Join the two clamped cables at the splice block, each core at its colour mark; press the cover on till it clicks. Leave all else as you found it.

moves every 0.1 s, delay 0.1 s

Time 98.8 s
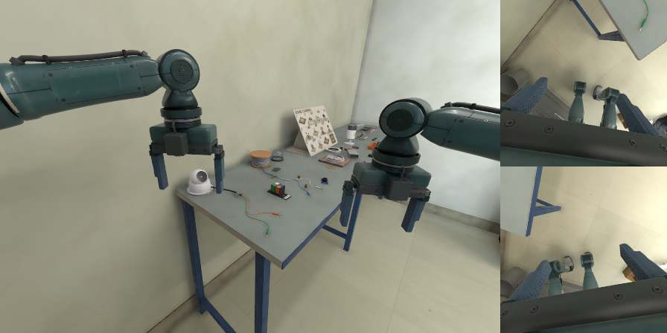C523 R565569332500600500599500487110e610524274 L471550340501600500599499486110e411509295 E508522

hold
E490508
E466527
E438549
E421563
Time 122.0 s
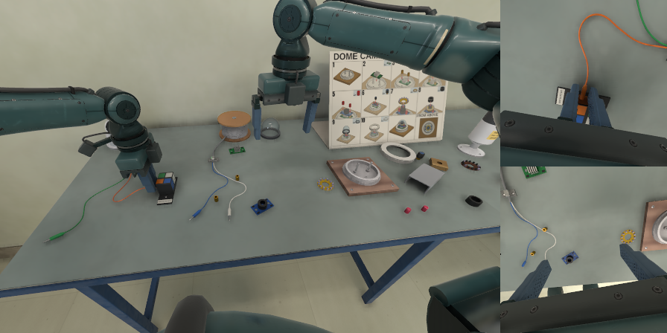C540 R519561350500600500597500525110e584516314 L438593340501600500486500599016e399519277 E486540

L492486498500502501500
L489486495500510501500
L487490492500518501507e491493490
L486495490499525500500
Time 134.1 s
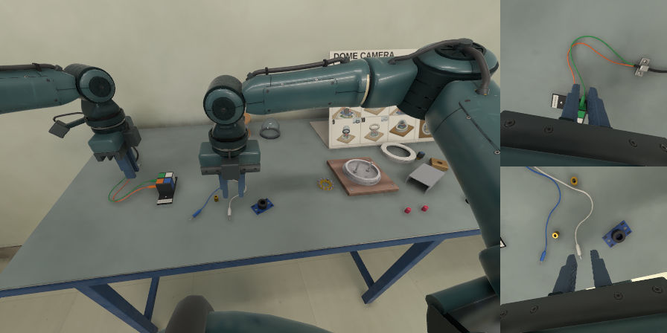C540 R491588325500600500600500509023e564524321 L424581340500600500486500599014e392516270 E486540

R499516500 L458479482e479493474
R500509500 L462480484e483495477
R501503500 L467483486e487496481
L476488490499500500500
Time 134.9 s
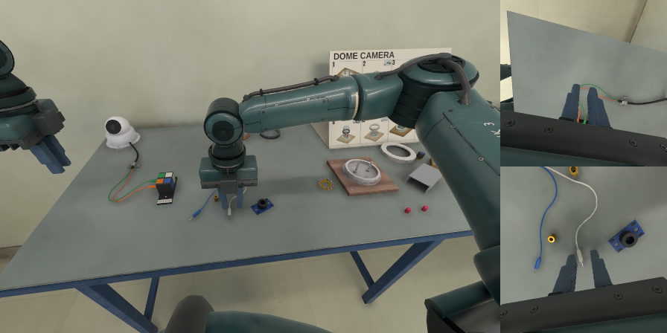C540 R490594324500600500600500508023e564526322 L400569331500600500486500599014e383513257 E486540

hold
R499500500
R498501499
R496502498
R495502497
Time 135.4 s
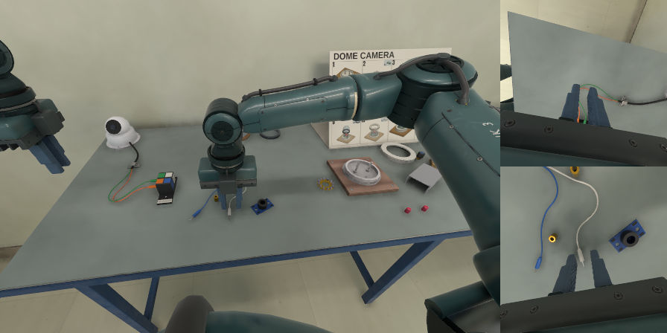C540 R490595324500600500600500508023e563526322 L400569331500600500486500599014e383513257 E486540

R496503498
R498505499
R500506500
R501506500
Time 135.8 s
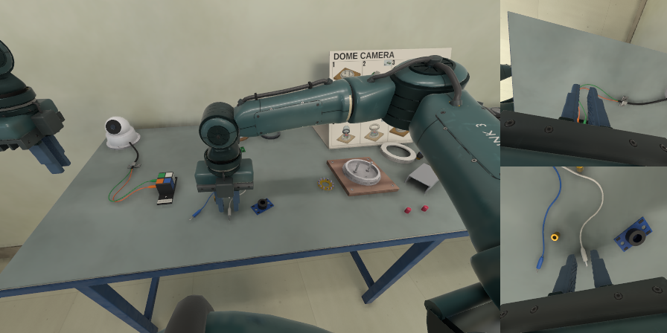C540 R488596324500600500600500508023e562527322 L400569331500600500486500599014e383513257 E486540

R500505500
R500505500
R500506500
R500506500
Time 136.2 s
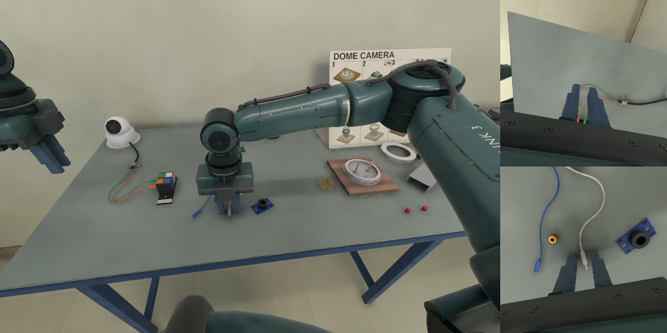C540 R489599323500600500600500508023e562528322 L400569331500600500486500599014e383513257 E486540

R500505500
R500505500
R500500500
hold
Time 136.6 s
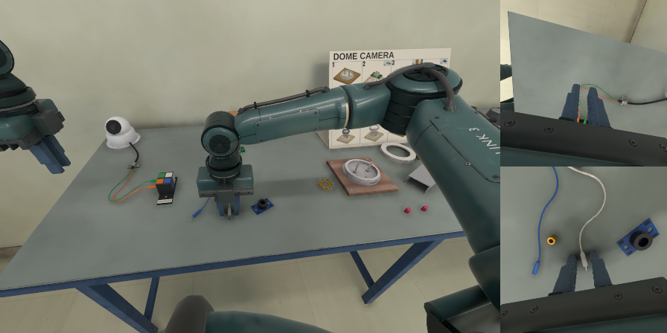C540 R489600324500600500600500508023e561529322 L400569331500600500486500599014e383513257 E486540

hold
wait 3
R500500500500500500477
hold
hold
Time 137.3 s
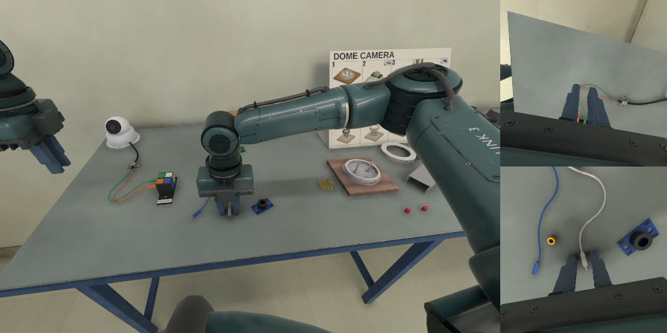C540 R489600323500600500600500508014e561529322 L400569331500600500486500599014e383513257 E486540

hold
hold
hold
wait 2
R498492498
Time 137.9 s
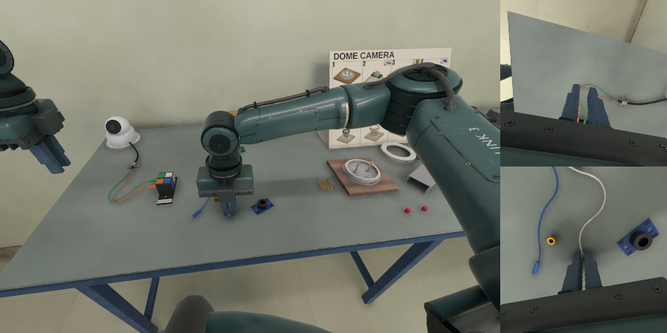C540 R489600323500600500600500508006e561529322 L400569331500600500486500599014e383513257 E486540

R496483497500501500500
R493476498500505500500
R490475501499510500500
R486485508499518500500
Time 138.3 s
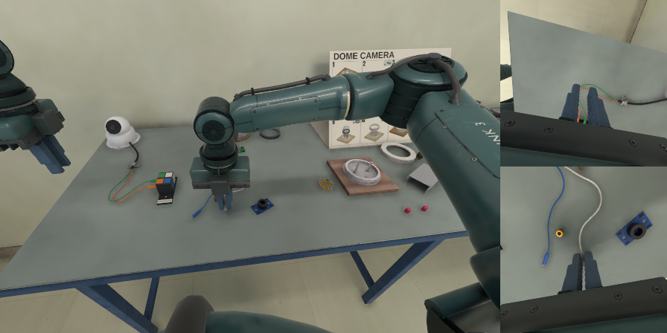C540 R486592323500600500600500503006e560526322 L400569331500600500486500599014e383513257 E486540

R483496515500526500500
R483501518500529500500e481498500
R483502519500531500500e481497499
R483502520501531500500
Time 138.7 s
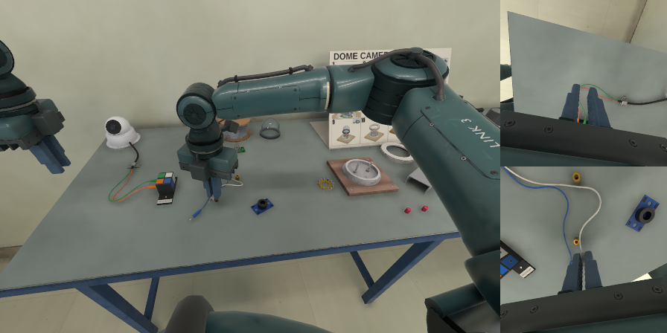C540 R478590330500600499591500458006e551524322 L400569331500600500486500599014e383513257 E486540

R483502519501531500500
R483502519500531500500
R483502519500531500500
R483502519501531500500
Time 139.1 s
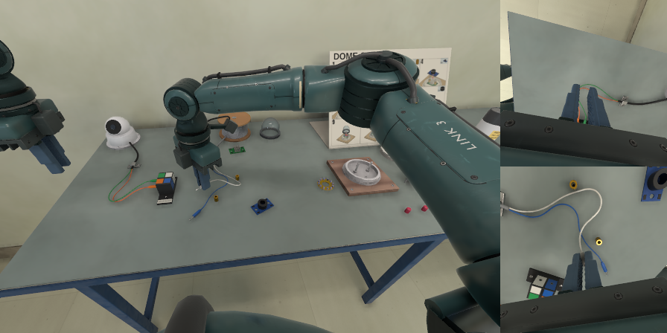C540 R471591339500600499562499421006e542525321 L400569331500600500486500599014e383513257 E486540

R484502518501530500500
R485502517500528501500e478502496
R485503515500524501500
R486504510501517500500
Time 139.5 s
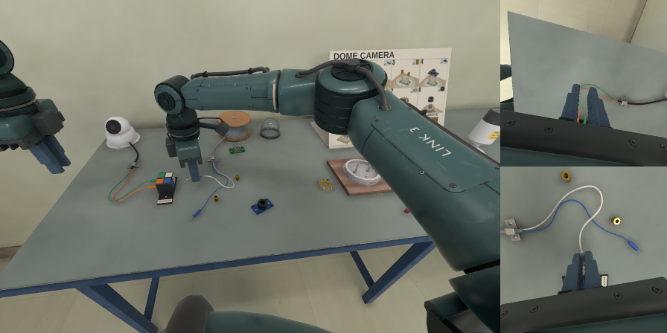C540 R464592347500600499523500403006e532527319 L400569331500600500486500599014e383513257 E486540

R488507505501510500500
R489507502500505500500
R490505499
R494502499
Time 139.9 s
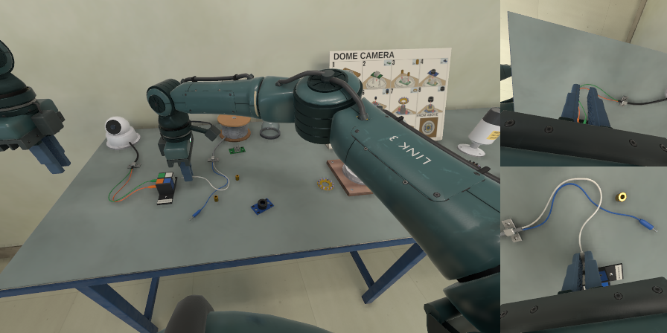C540 R459594348500600500514499401006e526530317 L400569331500600500486500599014e383513257 E486540

hold
hold
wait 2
R498501500
R495501501
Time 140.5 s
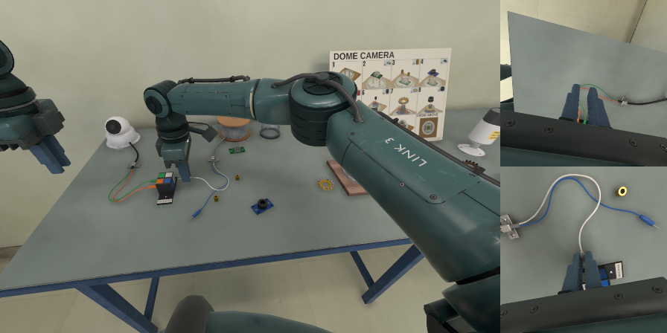C540 R458594348500600500514500401006e526530317 L400569331500600500486500599014e383513257 E486540

R494501500500500501500
R494501499
R494501499
R494500499500500501500
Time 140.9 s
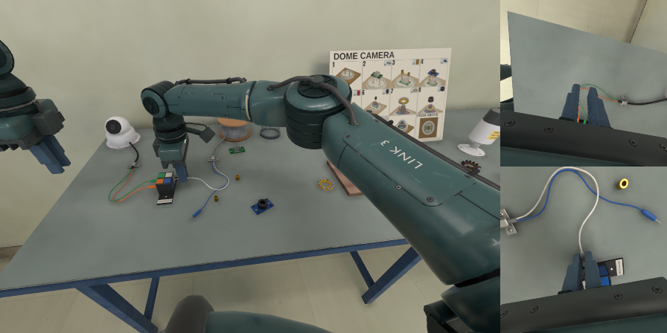C540 R456595348499600500514500401006e523531316 L400569331500600500486500599014e383513257 E486540

R493500499
R492500498
R491500498
R491500498
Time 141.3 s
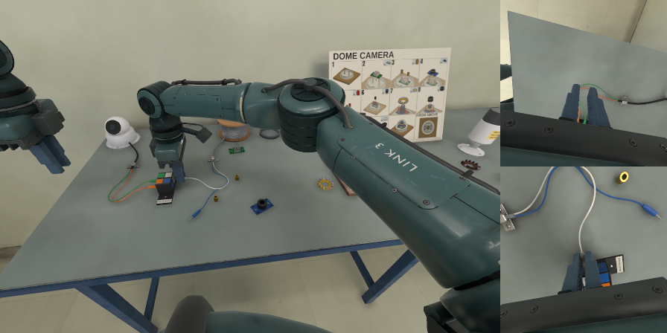C540 R454595348500600500514500401006e520532315 L400569331500600500486500599014e383513257 E486540

R489500498
R487500497
R486501497
hold
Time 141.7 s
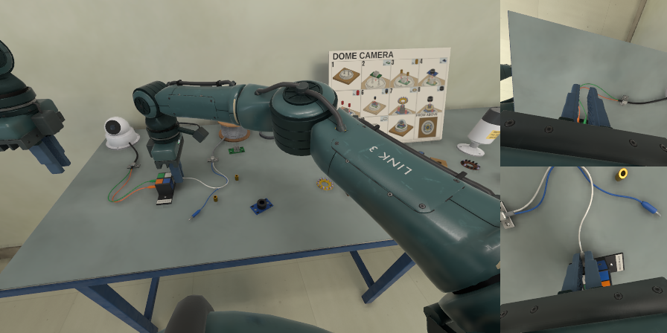C540 R453595348501600500513500401006e517532314 L400569331500600500486500599014e382513257 E486540

hold
hold
hold
R493501498
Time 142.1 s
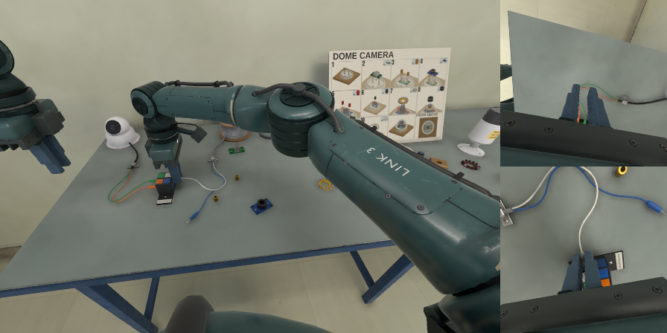C540 R452595348501600500513500401006e517532314 L400569331500600500486500599014e382513257 E486540

R497501499
R500501499
R501500499
R501500499
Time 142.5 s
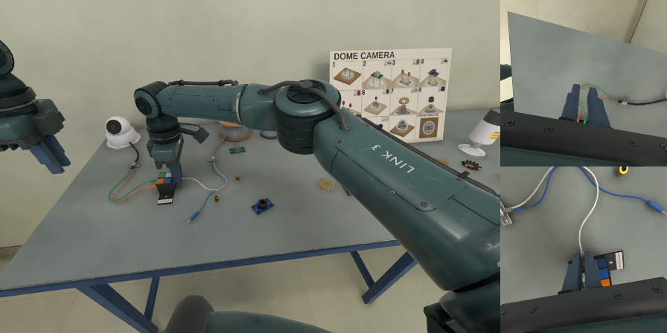C540 R453595348499600500514500401006e521532315 L400569331500600500486500599014e383513257 E486540

hold
hold
R500500499500500500510
R499500499500500500508
hold
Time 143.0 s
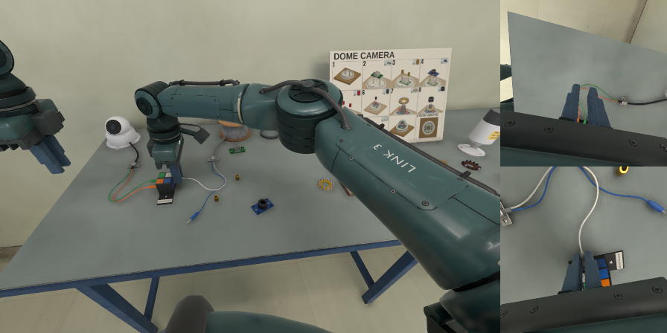C540 R453595348498600500513501401006e521532315 L400569331500600500486500599014e383513257 E486540

R500500499
R501499500
R503497501
R505491501500500499500
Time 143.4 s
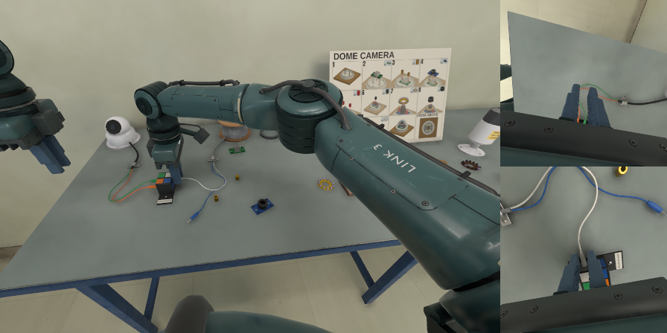C540 R453594348498600500514500401014e521532315 L400569331500600500486500599014e383513257 E486540

R507487500500499498500
R510487493500493499500e512487504
R512489485500486500509e520484506
R514494478500479500500
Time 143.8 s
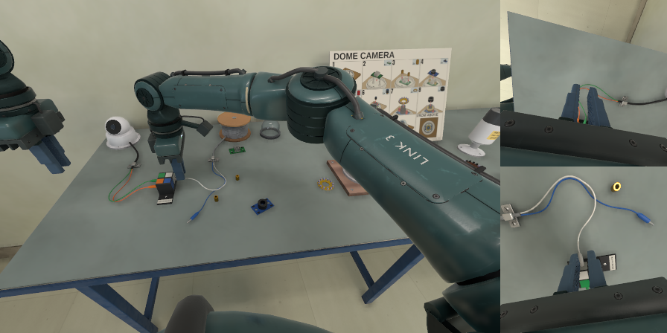C540 R457589344500600500524500403015e527526317 L400569331500600500486500599014e383513257 E486540

R515499472500474500500
R516501469500472500500
R516500469500472499500
R515501470500472499500
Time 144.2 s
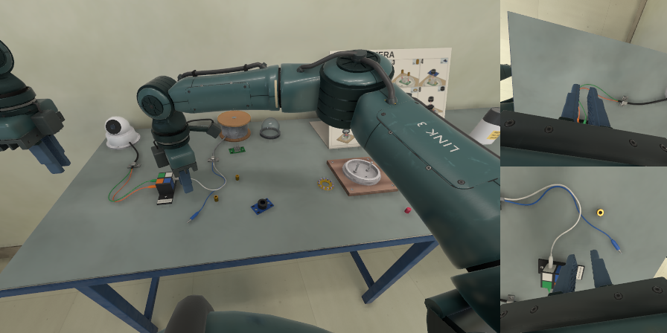C540 R464589331500600501561501421023e537524320 L400569331500600500486500599014e383513257 E486540

R514502472499475500500
R511507479499481500500e511499502
R507513486500487500500
R503515493500493499500
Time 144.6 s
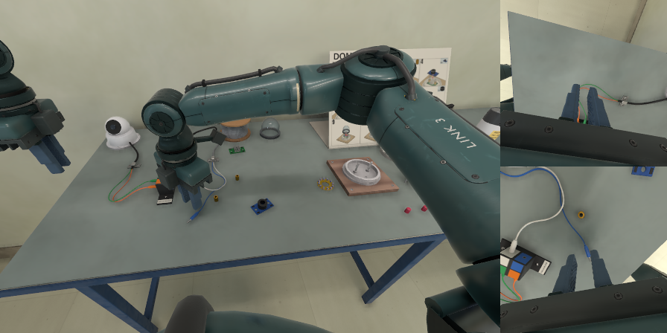C540 R469592322499600501582501443023e543524321 L400569331500600500486500599014e383513257 E486540

R501514498
R500509500
hold
hold
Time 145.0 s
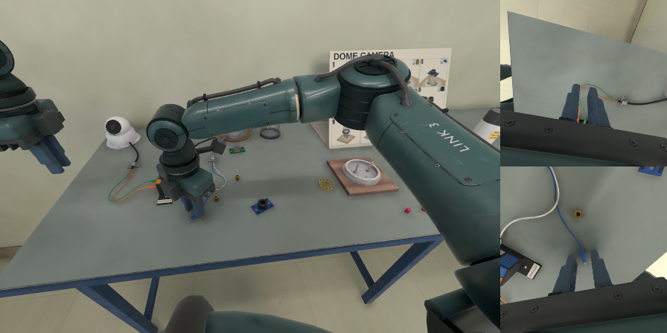C540 R469596321500600500583500445023e542526321 L400569331500600500486500599014e383513257 E486540

hold
R499503500500499500500
R498507501500498500500
R498508501500498500500
R499507500
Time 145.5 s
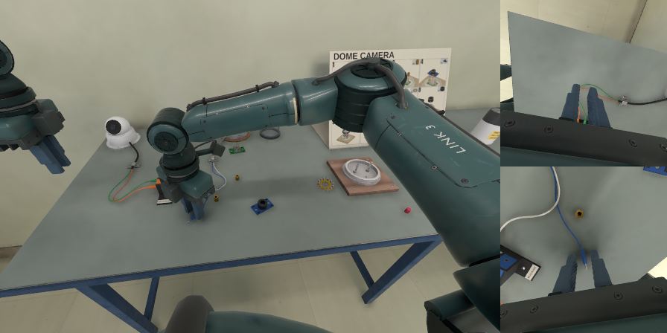C540 R469598321500600500584500446023e541527321 L400569331500600500486500599014e383513257 E486540

R500505500
R500504500
hold
hold
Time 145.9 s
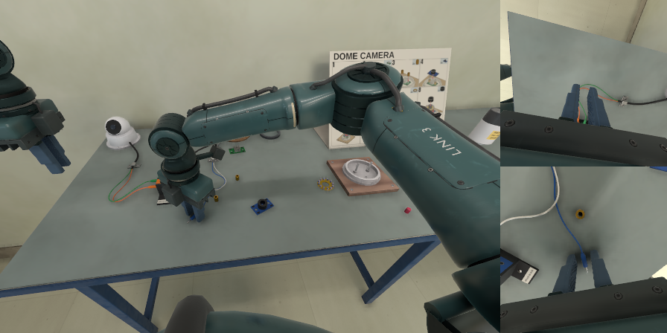C540 R469600321500600500585500447023e541528321 L400569331500600500486500599014e383513257 E486540

R500500500500500500477
hold
hold
hold
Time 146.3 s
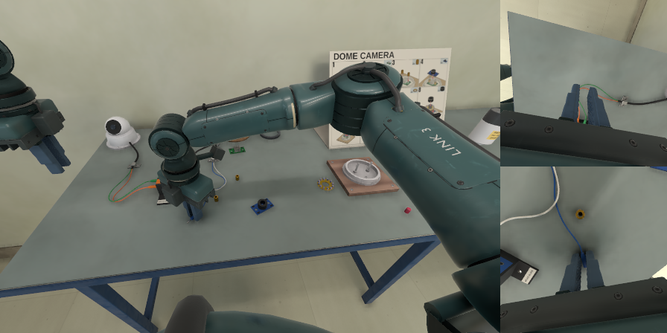C540 R469600321500600500585500447007e541528321 L400569331500600500486500599014e383513257 E486540

hold
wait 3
R497492500
R495484500500501500500
R493481504500507500500
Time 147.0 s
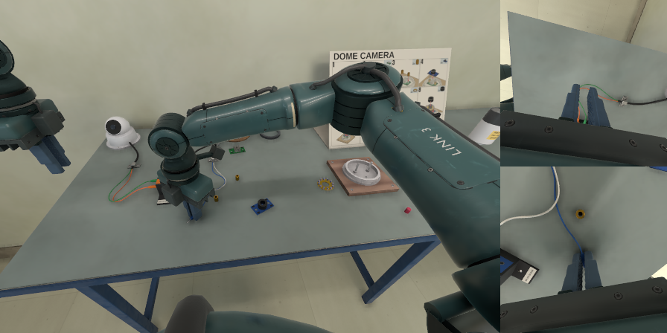C540 R468597321500600500584500446006e541527321 L400569331500600500486500599014e383513257 E486540

R492483510500514500500
R492490518500522500500
R493498523500528500500e492497497
R493502524500530501500
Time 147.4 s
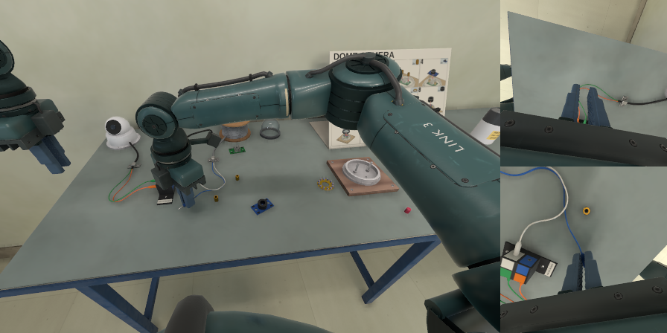C540 R465592327501600500568500426006e537525320 L400569331500600500486500599014e383513257 E486540

R493501525500530501500
R494501523500528500500
R495502520500525500500
R495502516500519500500
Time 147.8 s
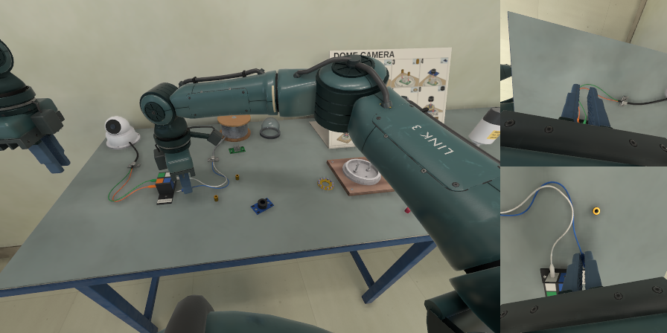C540 R462592338500600500530500405006e533526319 L400569331500600500486500599014e383513257 E486540

R496503512500512500500
R496505508501506500500
R496506506
hold
